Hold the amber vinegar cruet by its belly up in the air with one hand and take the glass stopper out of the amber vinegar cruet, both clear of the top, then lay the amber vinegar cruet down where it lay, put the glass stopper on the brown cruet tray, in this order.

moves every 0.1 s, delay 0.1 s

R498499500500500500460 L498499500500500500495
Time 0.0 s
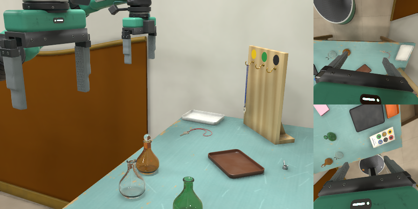C517 R457538373499600500443499418110e377495326 L484543509500600499557500582110e420502576

R499500503500498499460 L498501498499498501500
R501501509500494497460 L498504496498494503500
R503502516500490495472 L498509493497490505500
R504503523500486494500 L498512490496487507500
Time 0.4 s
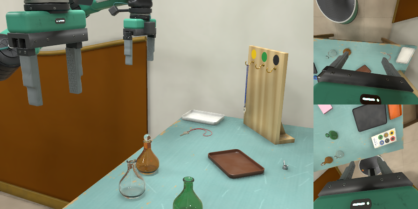C517 R457538376502600500448501414070e378495326 L484545508497600497552504586105e421502576

R504504526501484493500 L498514489496486508500
R504503526501483492500 L498514488495485508500
R504503525500484492500 L497513488495485508500
R504503526500484492500 L497513488495485508500
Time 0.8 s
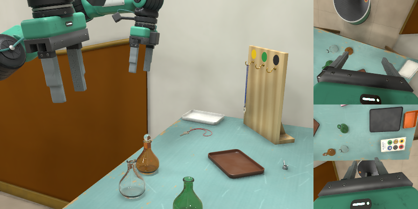C517 R460540387513599502471506404055e380497328 L484552503487598489531515594105e425504575

R504503527501483493500 L498514488495484508500
R504504527501483493500 L498514488495484509500
R505503526501484492500e507504506 L498513488495485509500
R504503527501484492500 L499513488495485508500
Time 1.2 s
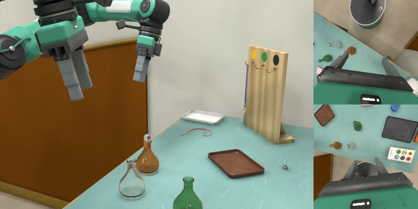C517 R463542401524597509500509400055e384500331 L484559497476594475502526597105e429507574

R503503527500484492500 L498513488495485508500
R503503527500484492500 L498513488495485508500
R504503527501483493500 L499513488495485508500
R504503527501483493500 L500513488495485508500
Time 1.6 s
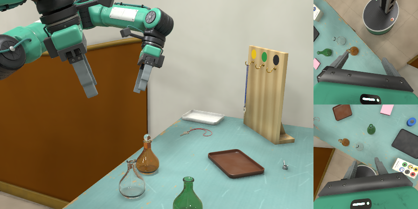C517 R465544412531594515523508403055e386502333 L484564492472589464479531593105e430509574

R504503526500484492500 L499513488495485508500
R503503527500484492500 L499513489495484508500
R503502527501484493500 L499513490495484508500
R503503528501484493500 L500513489495485508500
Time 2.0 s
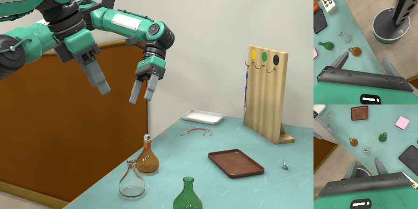C517 R467545423536590524547504412055e390506336 L484571487471582451454533582105e430511575

R503503524501486493500 L500514489496485508500
R502502518501489494500 L500514490496485508500
R500501510500493497500 L499514491495485508500
R498499504500497499500 L499514491495484508500
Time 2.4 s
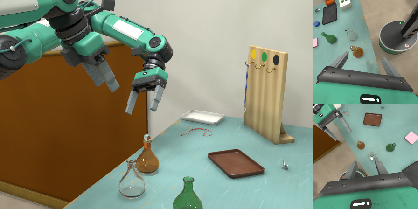C517 R469547433538587532564500423055e394510339 L485578483474575439432531567105e431512575

L500514492495484508500
L501514493495485508500
L501514493495485508500
L501515493495484508500e501510502
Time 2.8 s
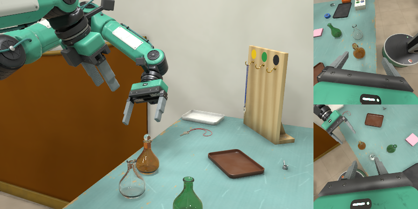C517 R469547434538587532565500424055e395511339 L486584479481566428415526546105e430513575

L500515493496485508500e499515505
L500515494495485508500e499518505
L501515494495485508500e499518505
L501515494495485508500e499516504
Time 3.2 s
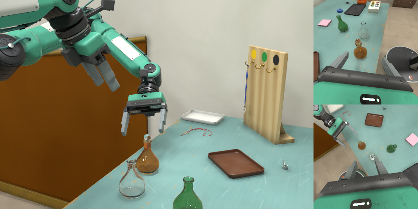C517 R469547434538587532565500424055e395511339 L486592477491558419404516523105e430518577

L501515494496485508500e498516504
L501515494496485508500e498517504
L501513495496487507500e499514503
L500510496497489506500e501510501
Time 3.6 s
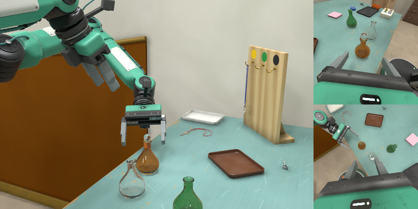C517 R469547434538587532565500424055e395511339 L488599474503552415400504500105e429525579

L500506497498493503500
hold
L499500500500500500500
hold
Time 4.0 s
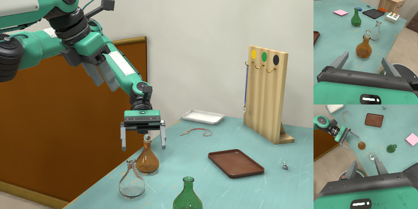C517 R469547434538587532565500424055e395511339 L488601473508550414400500491105e429527579

hold
hold
L498498500
R497498499 L497497500
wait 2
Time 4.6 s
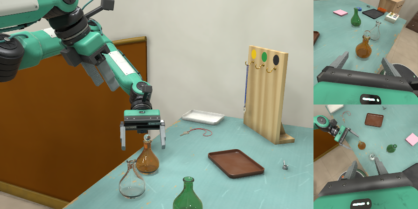C517 R468547433538587532565500424055e394510339 L488601473508550414400500491105e428527579

hold
L502502493
L504506486e512516495
L505510479e517519492
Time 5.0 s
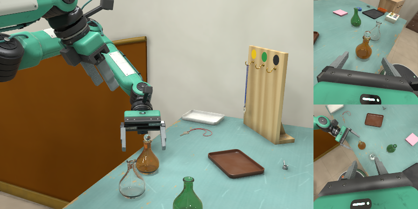C517 R468546433538587532565500424055e394510339 L488602471507550414400500491105e429528579

L505512475
L503512476
L501510481
L500506487
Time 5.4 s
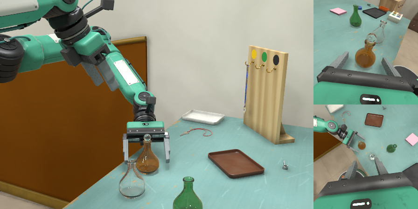C517 R468547433538587532565500424055e394511339 L491608461507550414400500491105e437535575

L499503492
R498499500 L499501496
hold
hold
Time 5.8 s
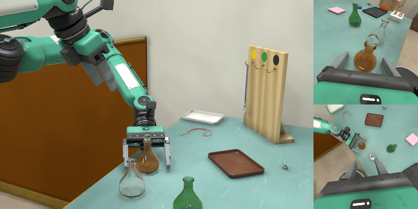C517 R468547433538587532565500424055e394511339 L491609458507550414400500491105e440538573

L499499500500500500460
L499499500500500500460
L498499500500500500460
L498499500500500500460
L499499500500500500460
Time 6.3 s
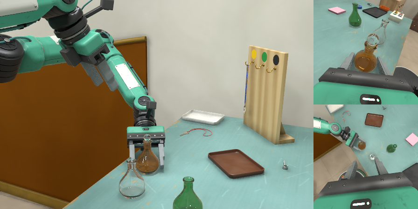C517 R468547433538587532565500424055e394511339 L491609458507550414400500491063e440538573

L499499500500500500490
L499499500500500500490
L499499500500500500490
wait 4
L499485500
L499470500
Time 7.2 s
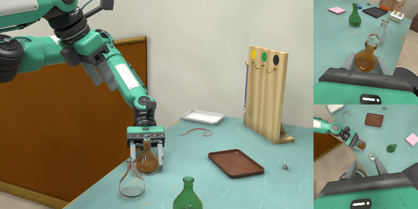C517 R468547433538587532565500424055e394511339 L491609458507550414400500491063e440538573

L498456499
L498448498
L495450493
L490457488
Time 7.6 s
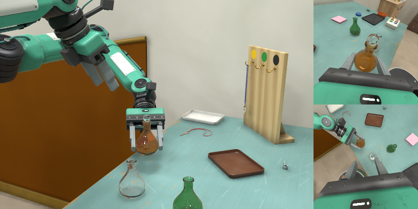C517 R468547434538587532565500424055e394511339 L491592458507550414400500491063e435533576

L484467479
L477477471
L471488463
L468494460
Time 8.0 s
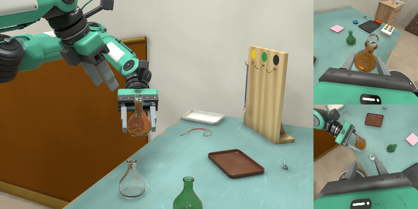C517 R468547434538587532565500424055e394511339 L484578450507550414400500491063e435531576

L471497464
L478497473
L487498485
hold
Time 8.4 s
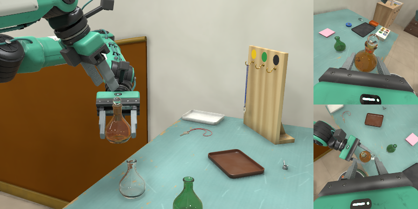C517 R468547433538587532565500424055e394511339 L473577435507550414400500492063e443539571

hold
hold
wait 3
L498499499
hold
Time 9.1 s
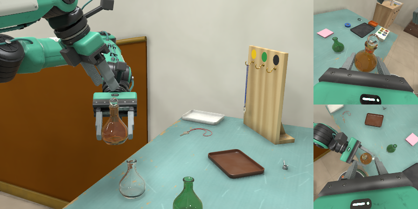C517 R468547433538587532565500424055e394511339 L472577434507550414400499491063e444540570

hold
hold
R500504503
R503510506
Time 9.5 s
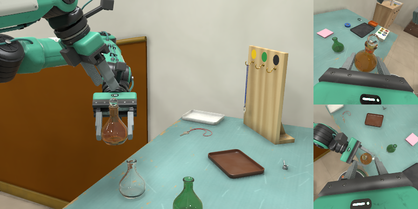C517 R468547434538587532565500424055e394511339 L472577433507550414400500492063e444540570

R505516508
R506518509
R506516508e507505509
R504513506e505505506
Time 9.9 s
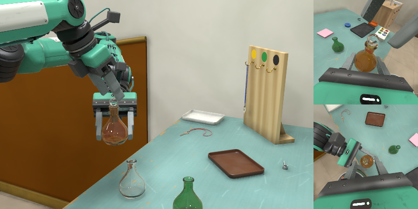C517 R471554437538587532565500424055e397514342 L472577433507550414400499491063e444540570

R502509504
R501506502
hold
R499500500
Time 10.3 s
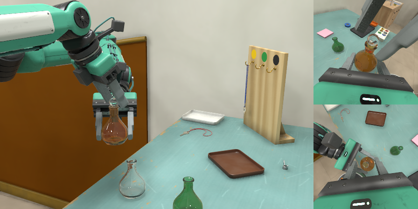C517 R473558439538587532565500424055e399515344 L472577433507550414400499491063e444539570

R499499500500500500460
R499499500500500500460
R498499500500500499460
R498499499500500499475
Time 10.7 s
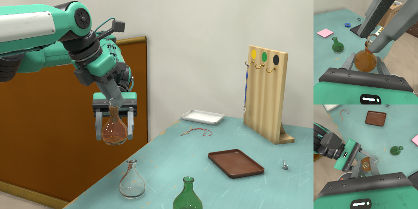C517 R473558439538586532565500424018e399516344 L472577433507550414400499491063e444539570

R498499499500500500500
L498499500
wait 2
R499497499
R499494499
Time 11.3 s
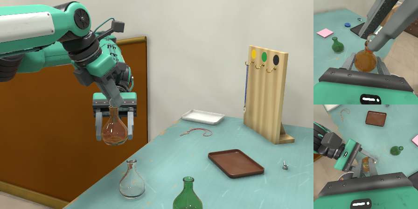C517 R473558439538586533565500424018e399516344 L472577433507550414400499492063e444539570

R499489499
R498485499
R498480499
R498479500
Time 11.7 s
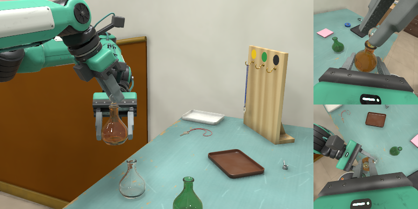C517 R473555439538587533565500424018e398514344 L472577433507550414400499491063e444539570

R498482501
R498487500
R499492500
hold
